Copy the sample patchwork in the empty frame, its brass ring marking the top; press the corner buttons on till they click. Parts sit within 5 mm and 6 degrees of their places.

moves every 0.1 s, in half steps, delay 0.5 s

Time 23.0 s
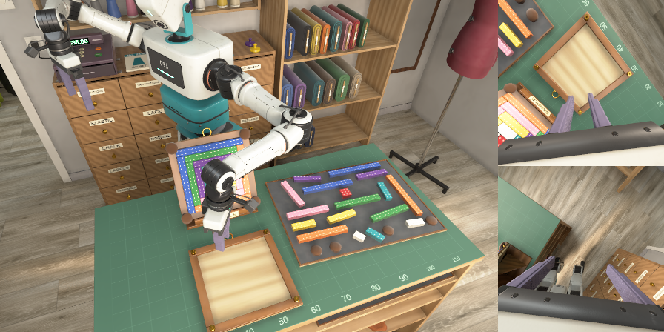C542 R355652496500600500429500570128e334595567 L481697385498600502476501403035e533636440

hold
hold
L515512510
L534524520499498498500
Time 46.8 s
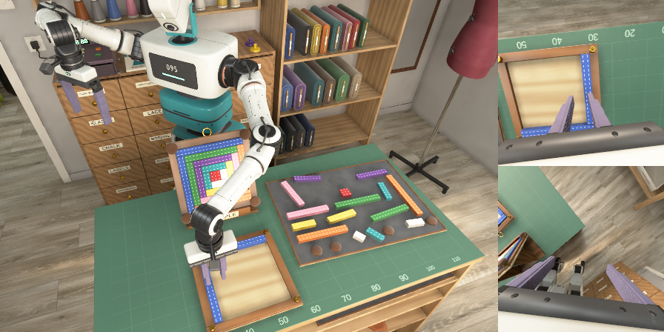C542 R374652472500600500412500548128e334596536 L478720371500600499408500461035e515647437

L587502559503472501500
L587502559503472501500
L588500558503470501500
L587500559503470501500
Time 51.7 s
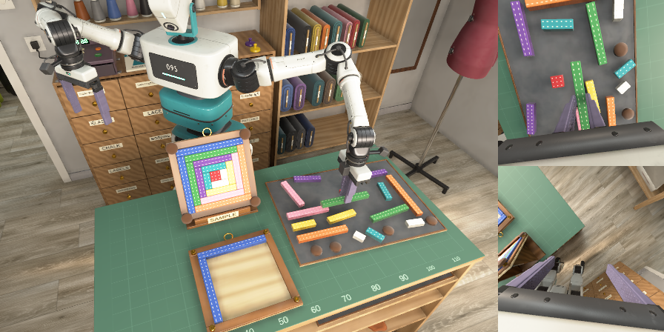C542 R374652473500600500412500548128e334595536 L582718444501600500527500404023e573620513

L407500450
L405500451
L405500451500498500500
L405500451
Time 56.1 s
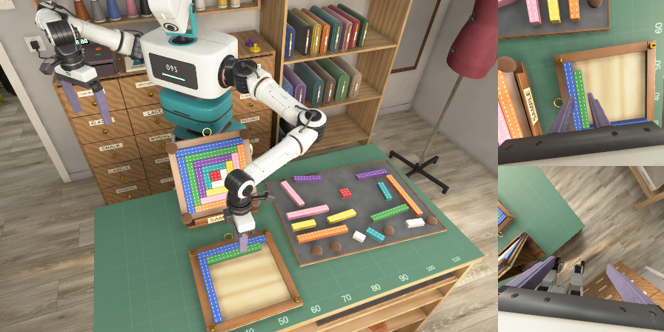C542 R374652472500600500412500548128e334596536 L496719399499600499533500406035e548644454

L599500531500498500500
L599500531
L600500530
L600500530
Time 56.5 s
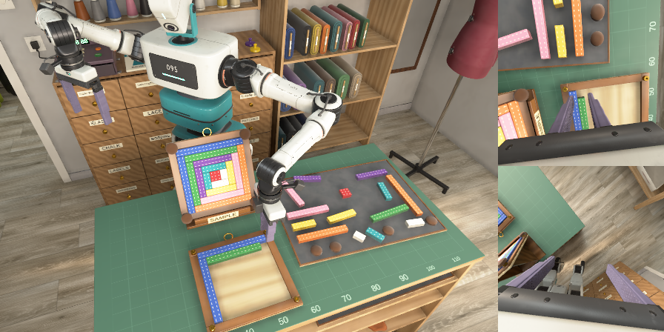C542 R374652472500600500412500548128e334596536 L517715406500600500534500406035e560638467

L600500530500498500500e514482545
L599500531e512488541
L599500531
L599500531
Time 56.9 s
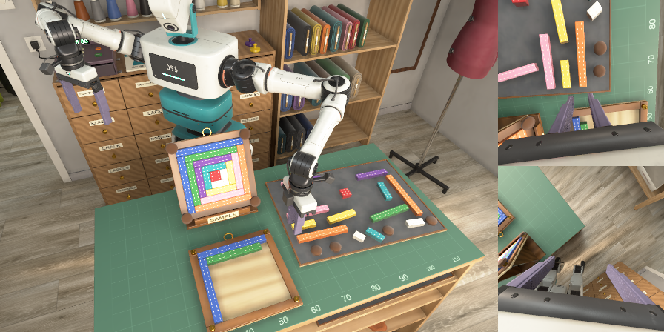C542 R374652472500600500412500548128e334596536 L539715413500600500535500406035e568631481

L601502532502498499500
L600502530
L600500530
L600498530e503508510
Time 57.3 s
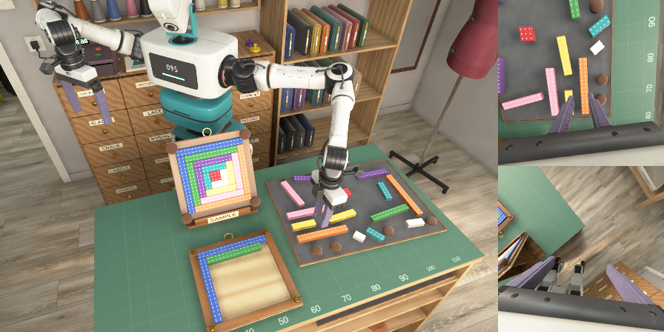C542 R374652472500600500412500548128e334596536 L558715419499600500535500406035e571627491

L599500531499498498500e503512505
L599504531e501512495
L599508531e500518484
L595516529e497526471
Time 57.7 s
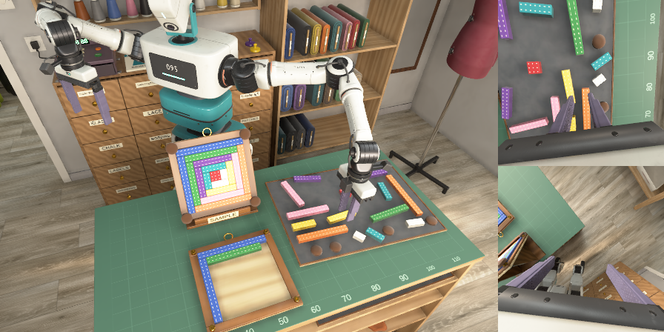C542 R374652473500600500412500548128e334596536 L583716427499600500536500407035e572624497

L584528526502498499500e492536458
L567536520
L541536511
L521530504
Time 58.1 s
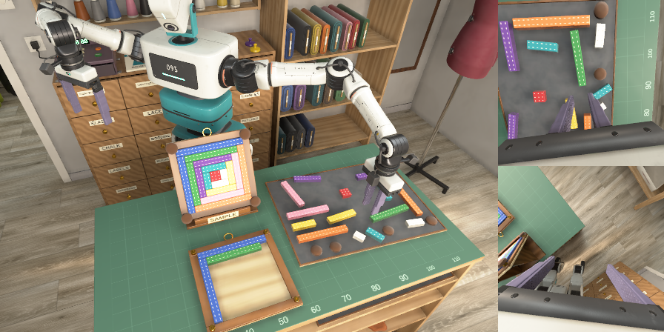C542 R374652473500600500412500548128e334596536 L605716434499600500537500407035e573626498

hold
L502506499499500498500
hold
hold
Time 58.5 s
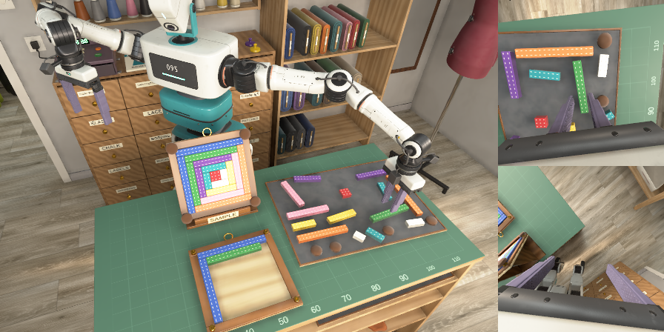C542 R374652473500600500412500548128e334596536 L621720439498600500538501407035e571634489

L500510500
L498520501
L499520498501500497500
L500514500
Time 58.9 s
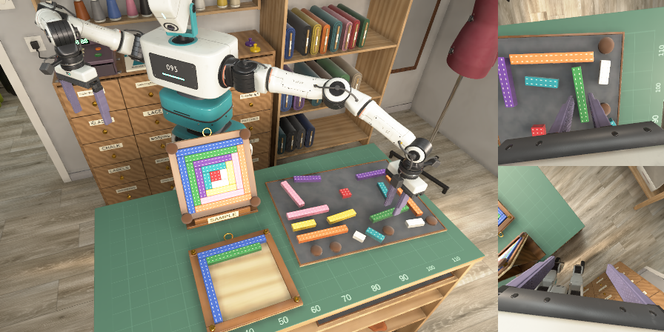C542 R374652472500600500412500548128e334596536 L625726440499600500537500407035e570637486

L500506500500500500500
hold
hold
L500500500500500500465
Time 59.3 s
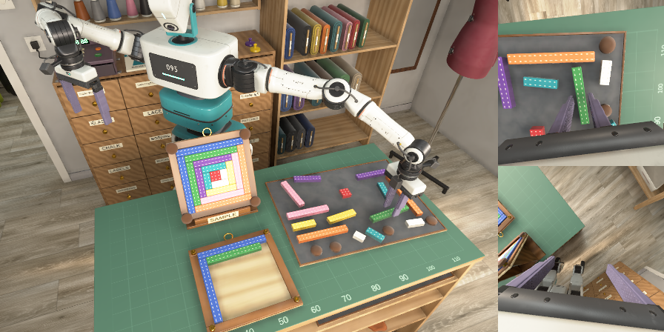C542 R374652472500600500412500548128e334596536 L625727440500600500538500407035e570637485

hold
hold
hold
hold
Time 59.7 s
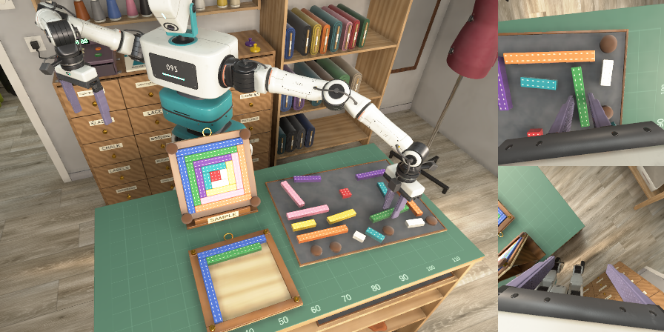C542 R374652472500600500412500548128e334596536 L625730440500600500538500407035e570638485

hold
L500482500
L495464499
L473456490501508502500
L447454475501516502500
L425462462500524500500e508470542
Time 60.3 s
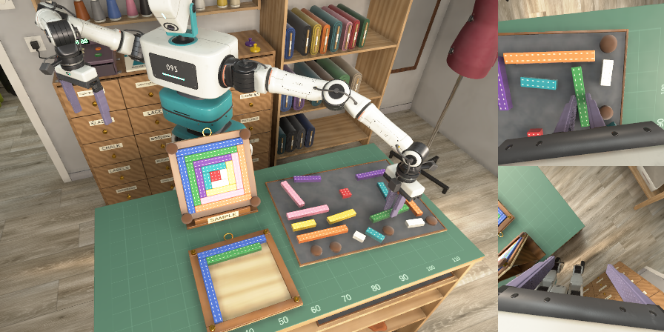C542 R374652472500600500412500548128e334596536 L625730440500600500538500407023e570638485

L411476457500530500500e506482527
L403490452498530501500e503492510
L400500451499530503500
L400502451501532502500
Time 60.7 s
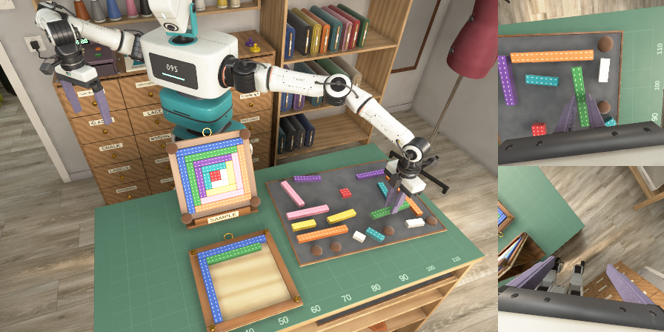C542 R374652473500600500412500548128e334596535 L623723439500600500535500406023e571634489

L401500453501532502500
L401500453500530500500
L401500453498530501500
L401500453499532503500
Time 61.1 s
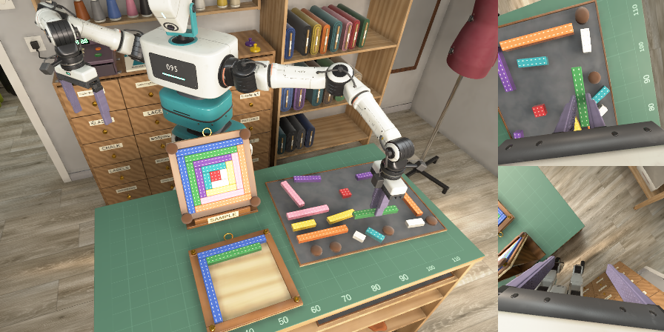C542 R374652473500600500412500548128e334596536 L605718430501600500516500401023e572629495

L401500453501532502500
L401500453500530500500
L401500453500530500500
L401500453500532500500
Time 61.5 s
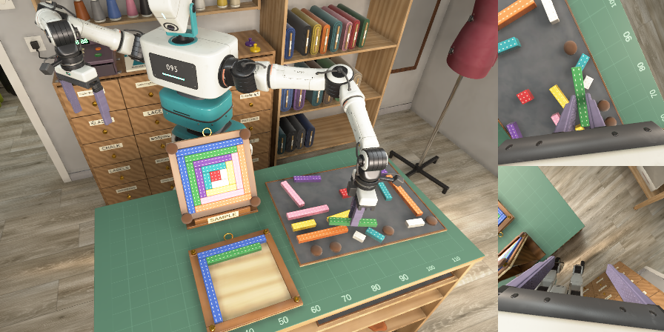C542 R374652472500600500412500548128e334596535 L583718419501600500492500400023e571629490

L403500452498532501500
L403500452498530501500
L401500453501530502500
L401500453500532500500
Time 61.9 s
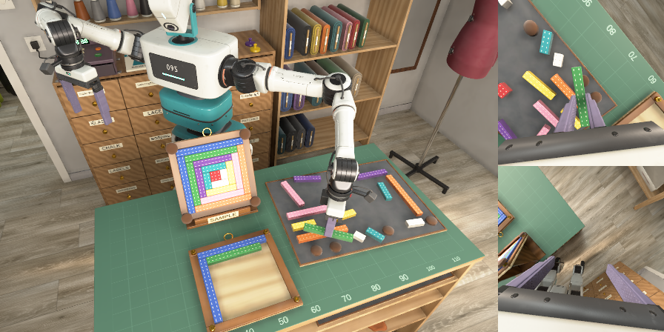C542 R374652472500600500412500548128e334596536 L561718409500600500469500405023e568632481

L403500452500532500500e446516439
L403500452498530501500e439512438
L401500453498530501500e433514439
L402502454497530499500e428514442
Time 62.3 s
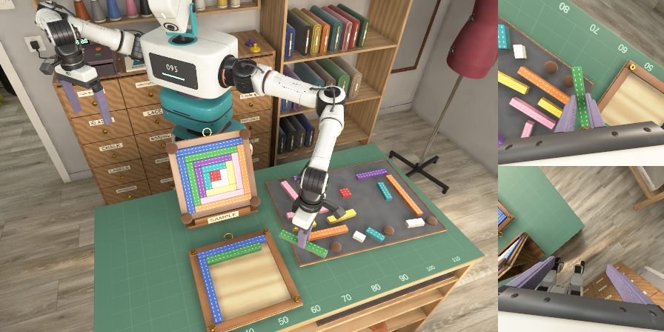C542 R374652472500600500412500548128e334596536 L540718398500600500447500415023e562637469

L403500452497532499500e424510447
L403500452498532501500
L404500453500530500500
L411504457498528501500
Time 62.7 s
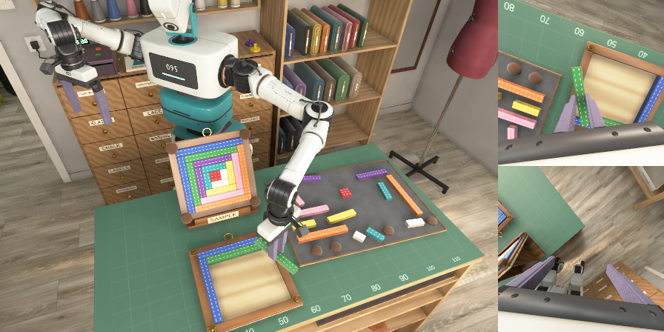C542 R374652472500600500412500548128e334595536 L521718389500600501430500428023e550641455

L425512462497524499500
L451520475497516499500
L471522486498508501500
L489516493498504501500
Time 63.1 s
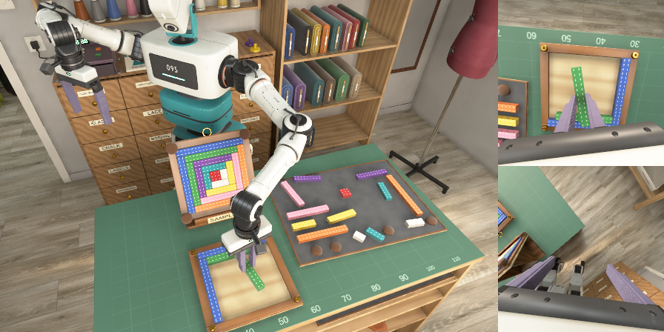C542 R374652472500600500412500548128e334596536 L497718377500600500414500450023e532644443

hold
L500500500
hold
hold
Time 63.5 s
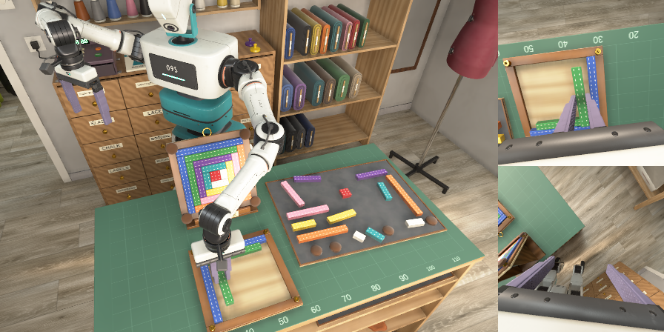C542 R374652472500600500412500548128e334596536 L480720369500600500406500466023e513646436

L498506501502500499500
L498514501
L498522501
L498524501
L497518502
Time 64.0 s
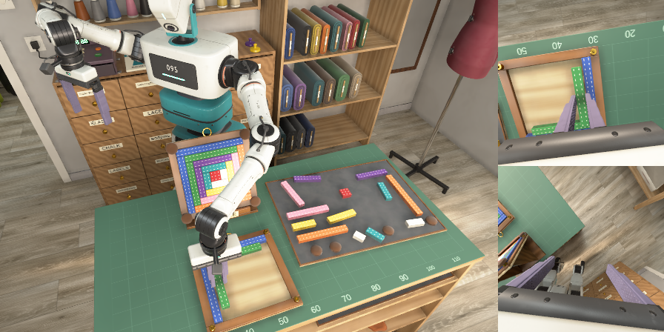C542 R374652472500600500412500548128e334596536 L479722368500600499405500467023e511647436

L495512503
L495508503
L497504502500498500510
L498500501500498500509
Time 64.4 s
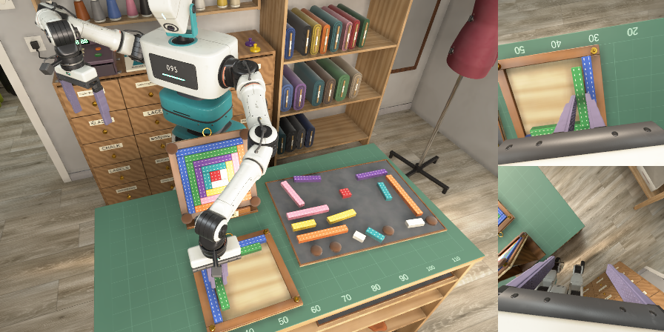C542 R374652472500600500412500548128e334596536 L479725369500600500406500467023e510648436

hold
hold
hold
hold
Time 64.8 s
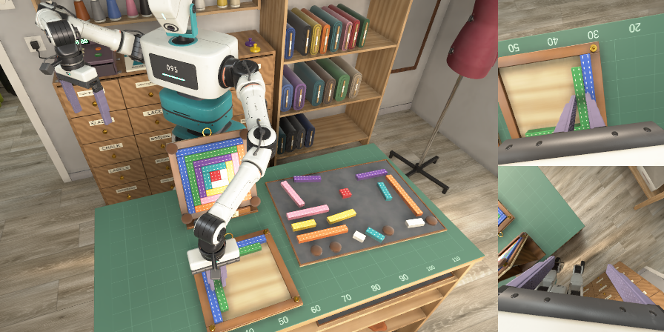C542 R374652472500600500412500548128e334596536 L478728369500600500405500467023e509649436

hold
hold
L504480502500500500503
L511460507500498500500
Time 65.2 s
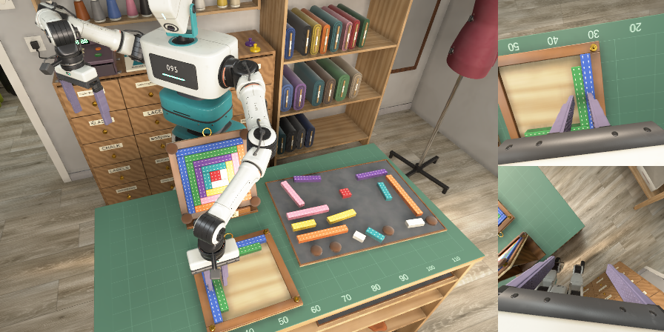C542 R374652472500600500412500548128e334596536 L477728369500600500406500467033e509649436

L535450524500490500500
L559454542500482500500
L580464555501478502500
L589476562501476502500
L591488566503474501500
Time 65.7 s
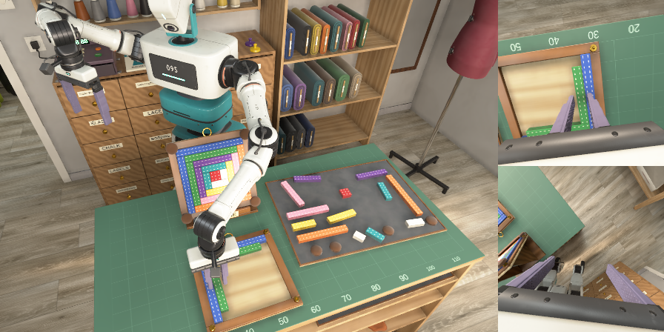C542 R374652472500600500412500548128e334596536 L478725370500600500406500466032e510649436

L591496566503474501500
L591500566503474501500
L591502566502472499500
L591502566502472499500
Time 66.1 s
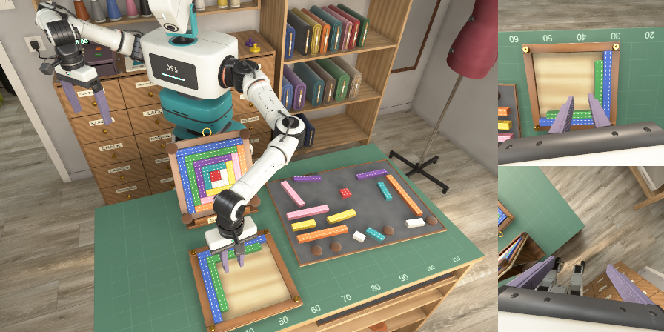C542 R374652472500600500412500548128e334596536 L492716379500600499411500454035e529644441

L591500566503474501500
L591500566503474501500
L590500564502474499500
L590500564502474499500
